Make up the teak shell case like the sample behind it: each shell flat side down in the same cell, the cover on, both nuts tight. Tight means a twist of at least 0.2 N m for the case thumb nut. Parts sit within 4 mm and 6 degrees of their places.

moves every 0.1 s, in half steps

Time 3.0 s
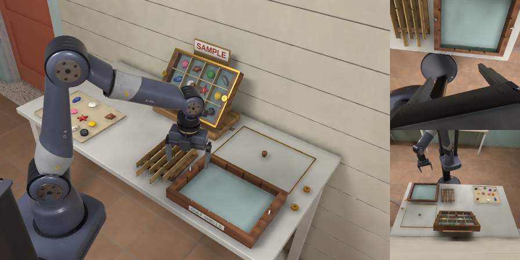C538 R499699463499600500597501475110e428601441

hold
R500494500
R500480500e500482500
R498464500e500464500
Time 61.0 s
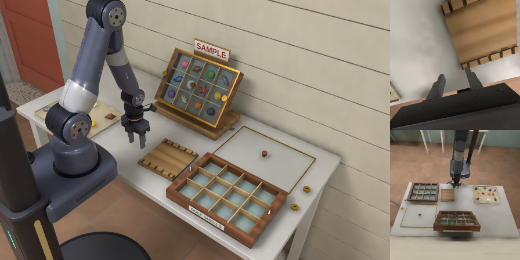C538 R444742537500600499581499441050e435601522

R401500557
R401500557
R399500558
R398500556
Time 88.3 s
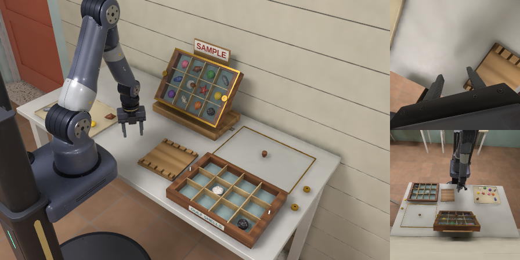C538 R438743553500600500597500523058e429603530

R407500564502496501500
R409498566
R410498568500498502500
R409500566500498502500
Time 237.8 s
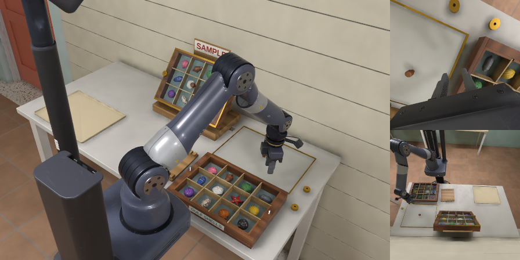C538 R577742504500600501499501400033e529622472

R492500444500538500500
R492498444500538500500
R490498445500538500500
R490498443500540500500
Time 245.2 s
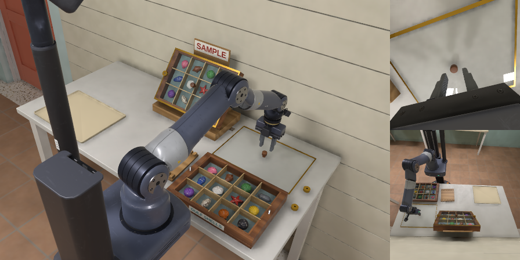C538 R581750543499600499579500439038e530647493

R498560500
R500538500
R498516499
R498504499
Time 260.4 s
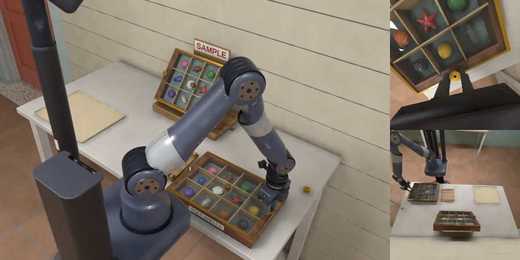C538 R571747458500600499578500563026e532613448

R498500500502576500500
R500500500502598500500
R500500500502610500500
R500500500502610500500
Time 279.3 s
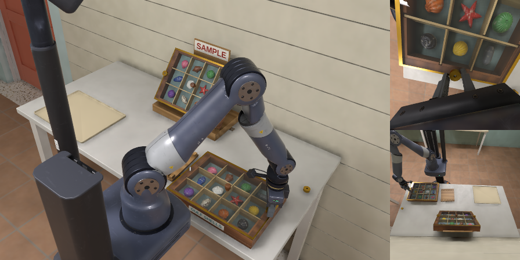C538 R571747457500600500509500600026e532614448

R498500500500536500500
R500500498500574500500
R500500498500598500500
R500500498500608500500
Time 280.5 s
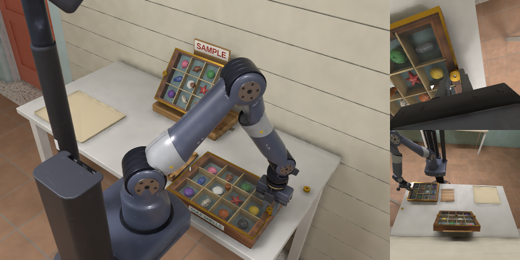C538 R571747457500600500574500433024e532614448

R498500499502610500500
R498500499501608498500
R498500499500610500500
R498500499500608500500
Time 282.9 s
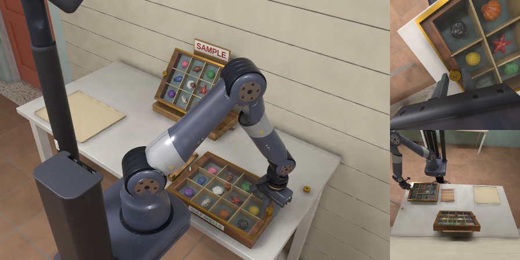C538 R571747457500600500430500571033e532614448

R498500499500408500500
R498498499500398500500
R498498500500396500500
R500498500500396500500
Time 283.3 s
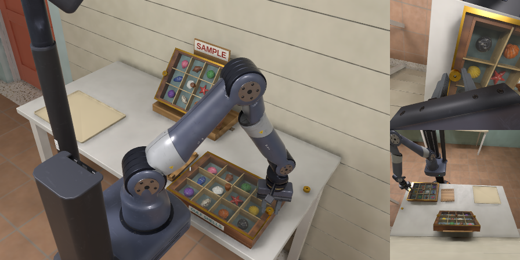C538 R571747457500600500400500504033e532614448

R500500500500396500500
R500500498500394500500
R498500499500394498500
R498498500500396498500
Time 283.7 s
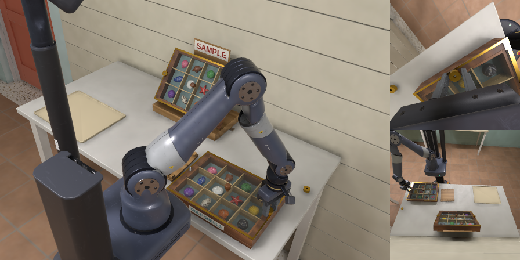C538 R571747457500600500427500432033e532614448

R498498500498396500500
R500500498498396500500
R500500498500396500500
R498500500500394500500
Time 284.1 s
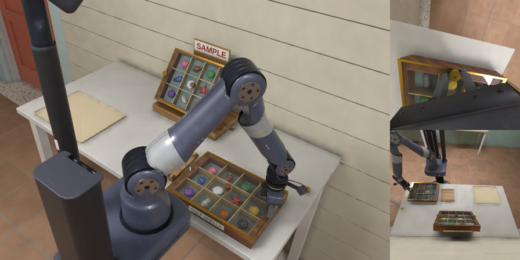C538 R571747457500600500495500400033e532614448

R498498500498394500500
R500498500498394500500
R500498500500396500500
R500500498500396500500
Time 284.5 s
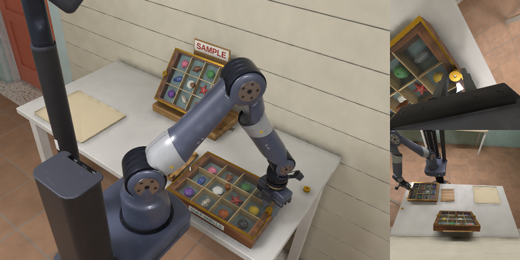C538 R571747457500600500567500426033e532614448

R500500498500396500500
R498500500500396500500
R498498500500396500500
R500498498498396499500
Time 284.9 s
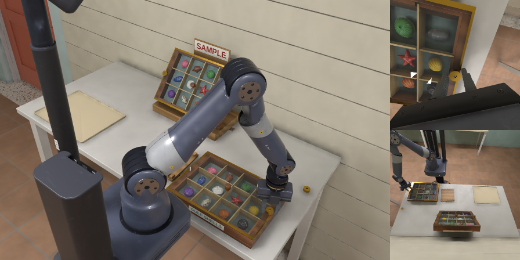C538 R571747457500600500600500495033e532614448

R500500498498396499500
R498500500500396500500
R498500500500396500500
R500498500500396500500
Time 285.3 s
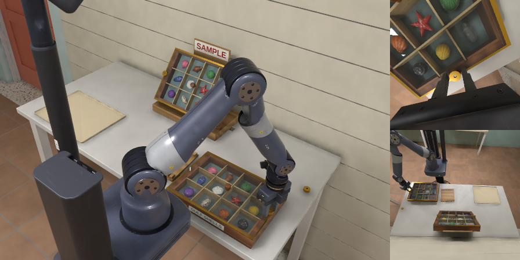C538 R571748457500600500575500567033e532614448

R500498500500398500500
R500498498500418500500
R498500499500444500483
R498500499500488500500
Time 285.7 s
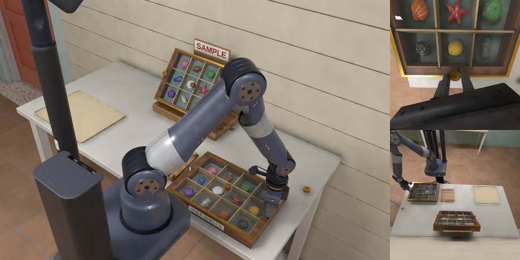C538 R571747457500600500531500595026e532614448

R500500500500534500500
R500500498500572500500
R500500498500594500500
R500500498500602500500
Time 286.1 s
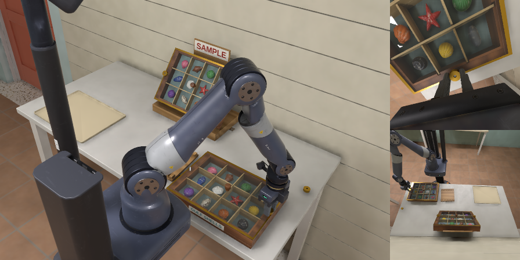C538 R571747457500600500577500564025e532614448

R498500500500604500500
R498500500500604500500
R500500500500606500500
R500500498500604500500
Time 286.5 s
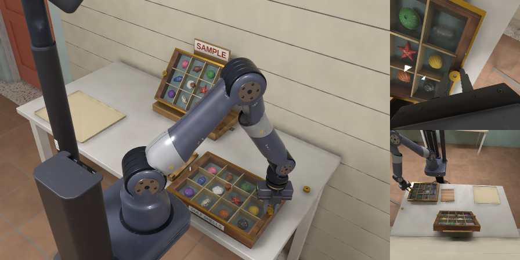C538 R571747457500600499600500491025e532614448

R500500498502604500500
R500500498502606500500
R500500498500604500500
R500500498500604500500
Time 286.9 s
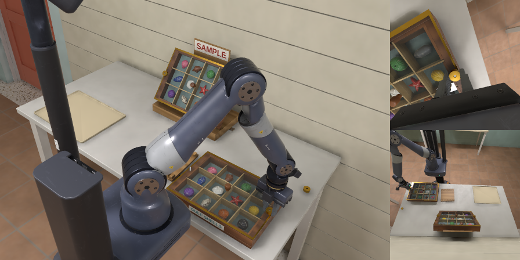C538 R571747457500600500565500424025e532614448

R498500500500604500500
R500500500500604500500
R500500498502604500500
R500500498502606500500
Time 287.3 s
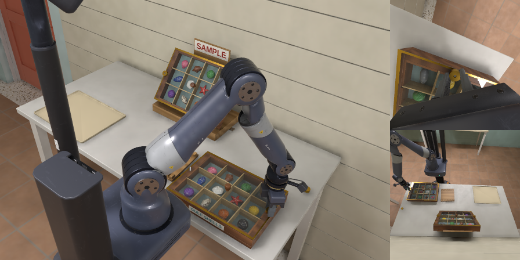C538 R571748457500600500492500400025e532614448

R500500498500604500500
R498500499500604500500
R498500500500606500500
R498500500500606500500
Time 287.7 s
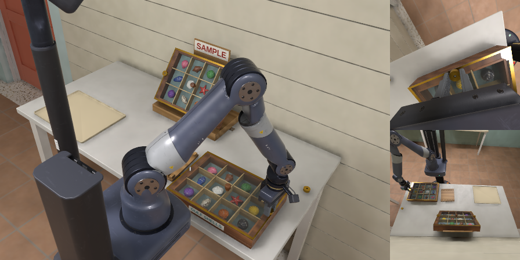C538 R571748457500600499424499435025e532614448

R498500499502602500500
R500500498502582500500
R500500498500564500500
R498500500500536500500
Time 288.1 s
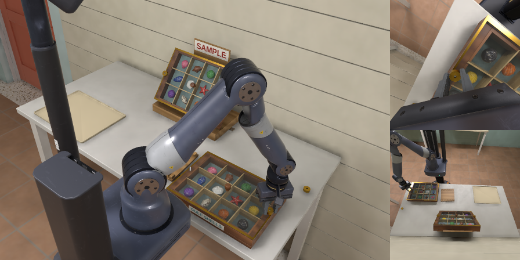C538 R571748457500600500401500483026e533614448

hold
hold
R498498500500544500500
R498498500500578500500
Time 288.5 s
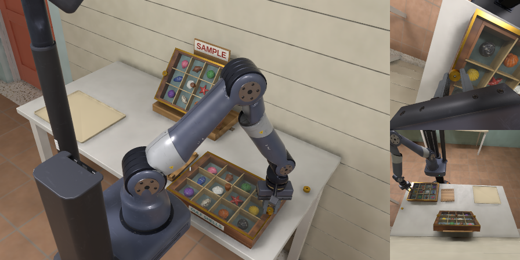C538 R571748457500600500400500506026e532614448

R500500498500560500500
hold
hold
hold
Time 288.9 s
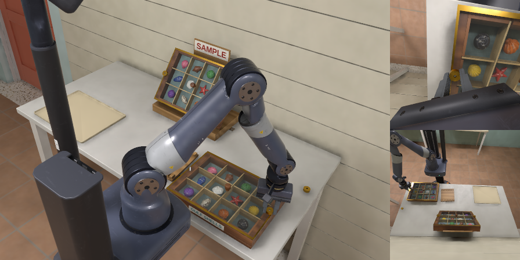C538 R571748457500600500402500522024e532614448

R500500498500502500510
hold
hold
R498498500
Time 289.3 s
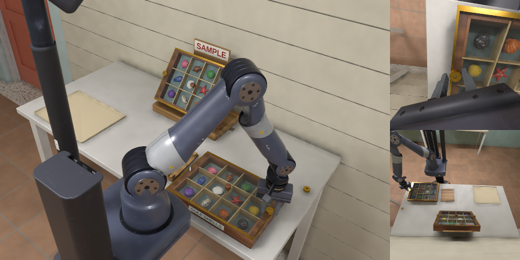C538 R571748457499600500403500523034e533614448

R498488500
R500470500
R508458508500496500508
R523458519500488500500
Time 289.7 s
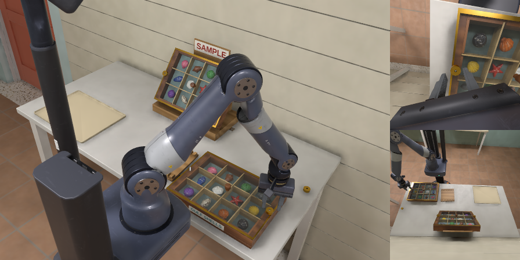C538 R572741459500600500402500520042e529611447

R540470536500478500500
R558486550500468500500
R566496558500462500500
R568500557500462500500
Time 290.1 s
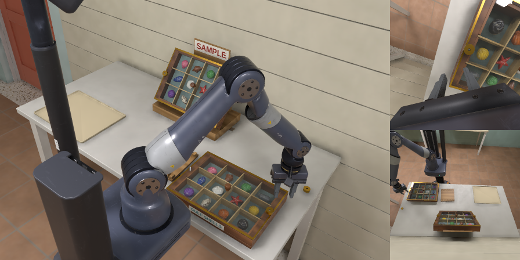C538 R585739469499600499400499496042e532615452

R568500557500462500500
R568500559500462500500
R568498559501462498500
R568498557501462498500
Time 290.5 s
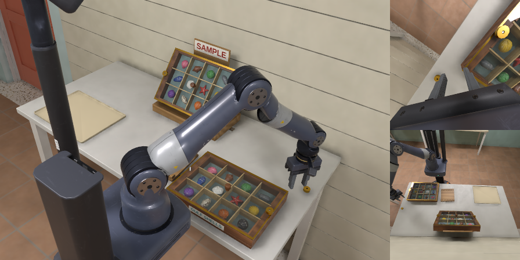C538 R598739481500600499404499472042e539625458

R568500557500462500500
R565506556500464500500
R555520548502470500500
R539540532501478498500
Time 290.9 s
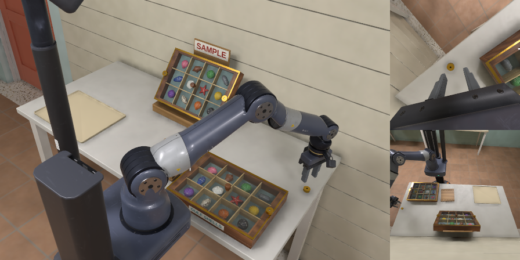C538 R613742493499600500416499446042e545639464

R520546516501488498500
R508534506
R500516502500498500500
hold
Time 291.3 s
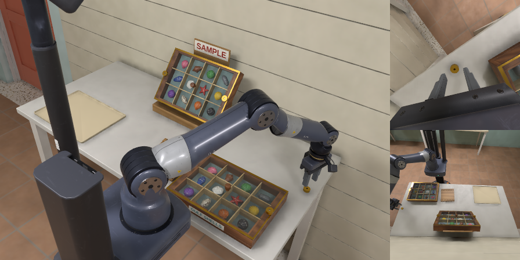C538 R615748495499600499418499442042e548647466

hold
hold
R499512502
R498526507
R498542507
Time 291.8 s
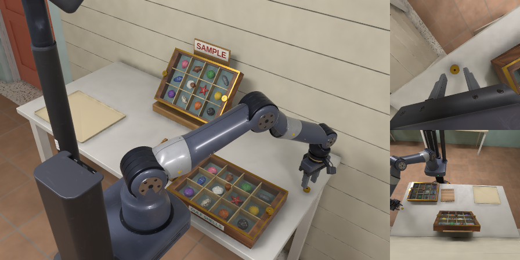C538 R615752496499600499418499442042e549649467

R499548504
R498542500
R498524500501500498500
R498508500
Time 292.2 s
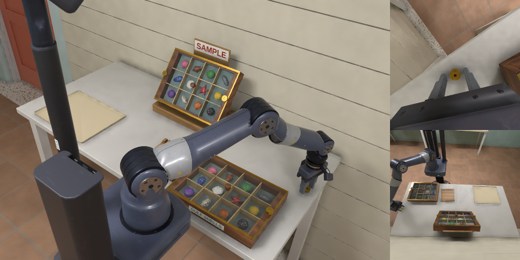C538 R615760496500600500418500442042e550655468

hold
hold
R498498499500500500475
hold
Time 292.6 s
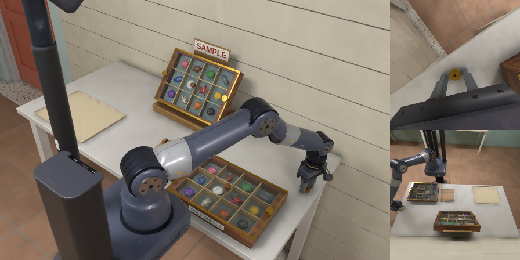C538 R615760496500600500418500442034e550655468

hold
hold
hold
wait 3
R500478498
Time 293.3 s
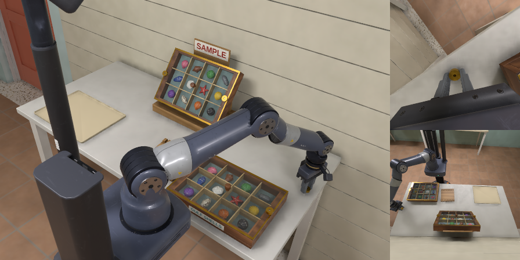C538 R615760496500600500418500442026e550655468

R500454498
R498422499
R494404499
R478414501500492500500
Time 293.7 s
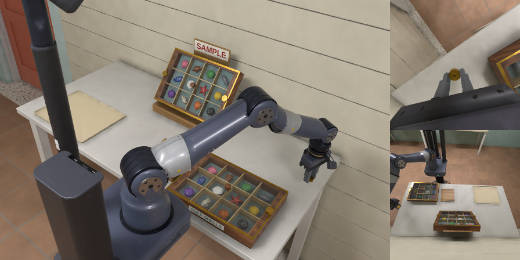C538 R614743496501600500419501442026e547645466

R456438505498484500500
R428468508498474500500
R407488508500466500500
R397498509500460500500
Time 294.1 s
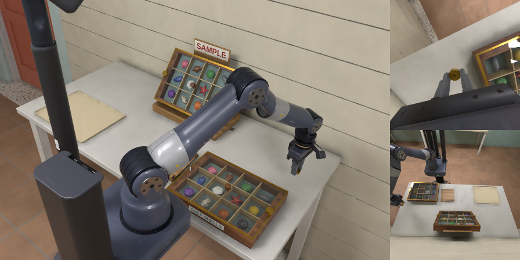C538 R598738498501600500433501426026e539630467

R397498509500460502500
R395498509500460502500
R395498509500462500500
R395498509498462500500
